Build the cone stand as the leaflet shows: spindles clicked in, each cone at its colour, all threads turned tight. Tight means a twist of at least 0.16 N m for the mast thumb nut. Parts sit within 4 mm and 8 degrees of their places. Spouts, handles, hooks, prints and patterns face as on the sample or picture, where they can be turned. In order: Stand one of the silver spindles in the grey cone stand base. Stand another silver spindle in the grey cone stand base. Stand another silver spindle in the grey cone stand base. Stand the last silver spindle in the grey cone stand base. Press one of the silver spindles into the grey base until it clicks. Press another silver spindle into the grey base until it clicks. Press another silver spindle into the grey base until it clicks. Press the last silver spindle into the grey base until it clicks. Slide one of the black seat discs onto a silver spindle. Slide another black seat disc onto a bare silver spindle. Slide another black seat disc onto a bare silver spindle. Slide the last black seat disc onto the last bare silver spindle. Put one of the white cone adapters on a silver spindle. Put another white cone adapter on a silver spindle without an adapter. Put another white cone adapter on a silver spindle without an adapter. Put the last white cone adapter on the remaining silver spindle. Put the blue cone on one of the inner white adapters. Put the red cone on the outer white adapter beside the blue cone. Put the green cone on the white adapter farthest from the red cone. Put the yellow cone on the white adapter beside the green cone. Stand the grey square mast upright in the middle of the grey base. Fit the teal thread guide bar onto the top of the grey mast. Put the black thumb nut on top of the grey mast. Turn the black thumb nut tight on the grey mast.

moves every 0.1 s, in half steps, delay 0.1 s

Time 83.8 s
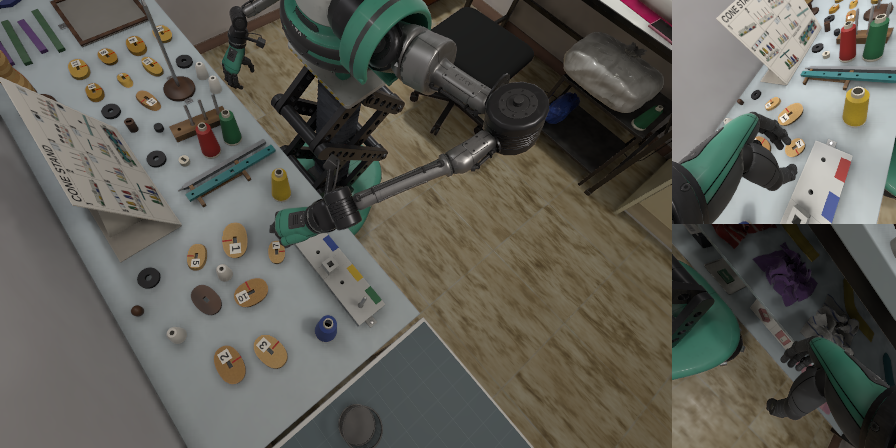C566 R430768516520594528444534425060t515509624i521584625m504585625r488585622l472586609e502676548 L485699338509598516600491499030t515476624i524431625m507430625r490459565l478460559e580625354

L420498588506516501500
L420498590504514501500
L423494592500512502500
L423494592499510504500
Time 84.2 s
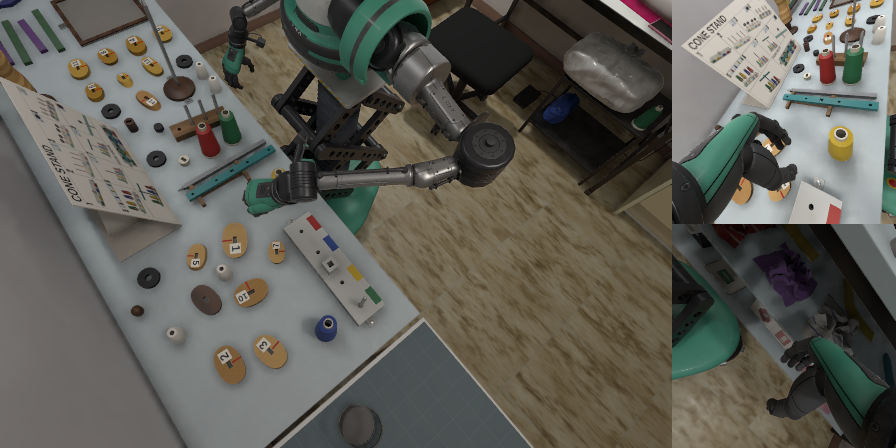C566 R430768516520594528444534425060t515509624i521584625m504585625r488585622l472586609e502676548 L469699357511598518599492488030t515476624i524431625m507430625r490460566l479461560e570644347

L425494593495506505500
L425494595493504506500
L428492597491504506500
L428492597492502508500
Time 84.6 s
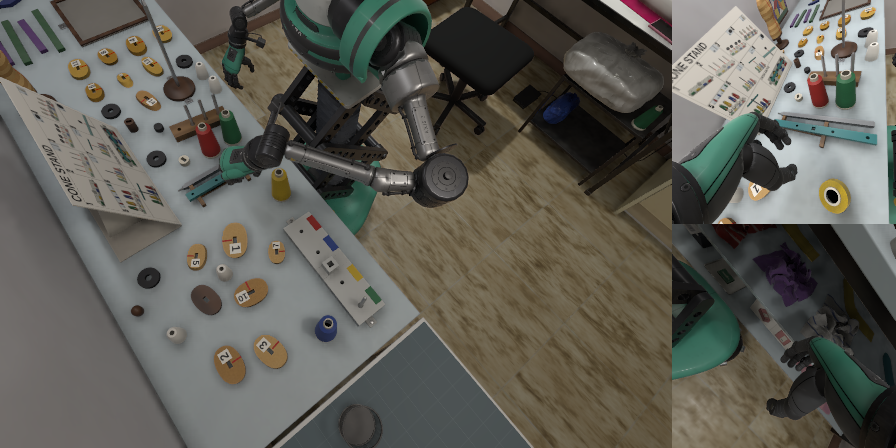C566 R430768516520594528444534425060t515509624i521584625m504585625r488585622l472586609e502676548 L453698375508599514599494485030t515476624i524431625m507430625r490460566l479461560e554661345

L425492595492502508500
L425492595489502507500
L425492595489502507500
L425494595489500507500
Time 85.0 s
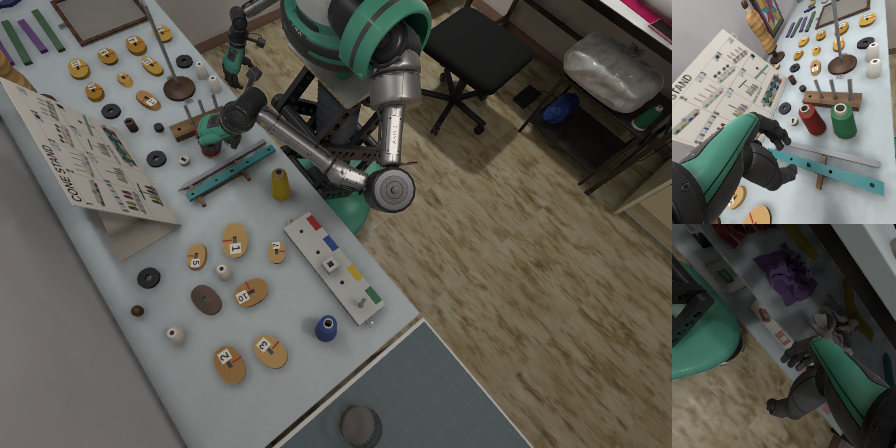C566 R430768516520594528444534425060t515509624i521584625m504585625r488585622l472586609e502676548 L438697394504600507599497484030t515476624i524431625m507430625r490460566l479461560e531672348

L423496594491502506500
L423496594493504506500
L423498592495504505500
L426502589495504503500e401498553
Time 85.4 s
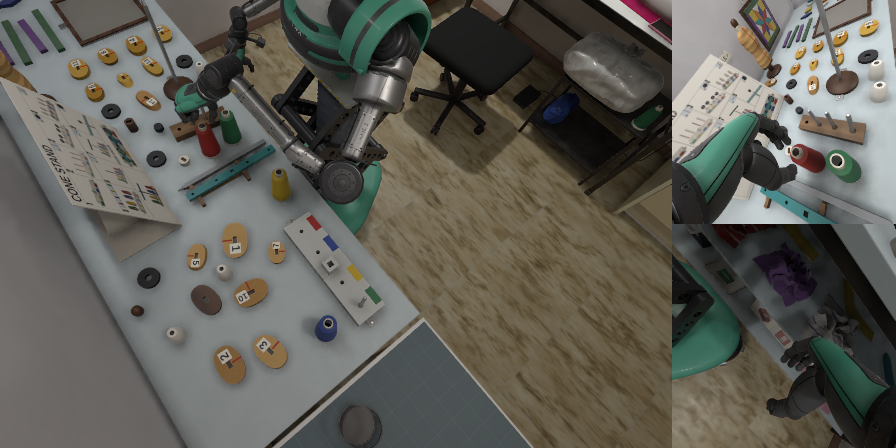C566 R430768516520594528444534425060t515509624i521584625m504585625r488585622l472586609e502676548 L421696413501600502598499482030t515476624i524431625m507430625r490460566l479461560e507676357

L434506579497506503500
L443508566498506502500
L459514546
L474516529500502502500
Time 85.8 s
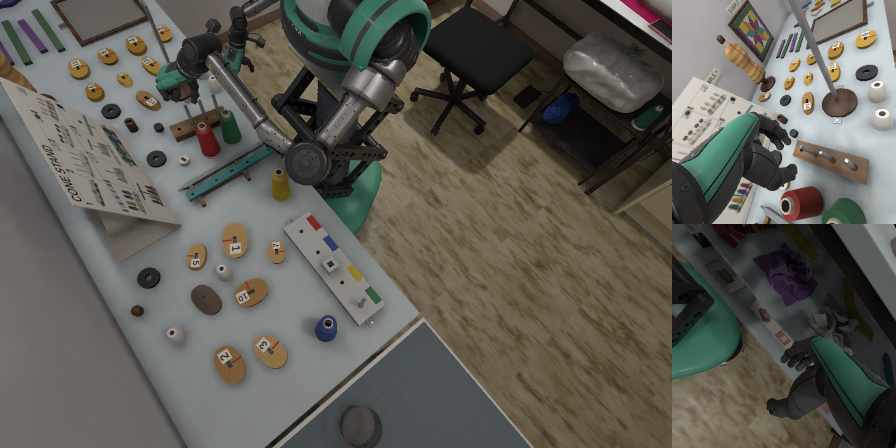C566 R430768517520594528444534425060t515509624i521584625m504585625r488585622l472586609e502676548 L409698426501600500598499479030t515476624i524431625m507430625r490460566l479461560e493676367

L489512513
L497506503500502500500
L500504500
hold
